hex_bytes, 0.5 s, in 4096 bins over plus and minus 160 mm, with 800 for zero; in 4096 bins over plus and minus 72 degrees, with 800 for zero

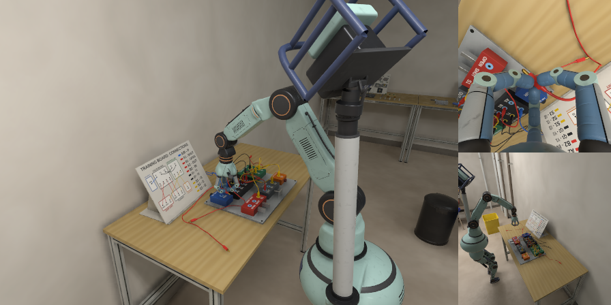R -17 672 1134, -1 100 -1, -95 -1 30, 8, tips 0 -10 131, 12 6 133, -12 6 133. Base. Camera 1661, 0 39 92, 100 0 0

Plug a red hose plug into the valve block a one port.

1D28E48486597F97EEFFF80080C7F37F47F57F181A7F57F3800800800
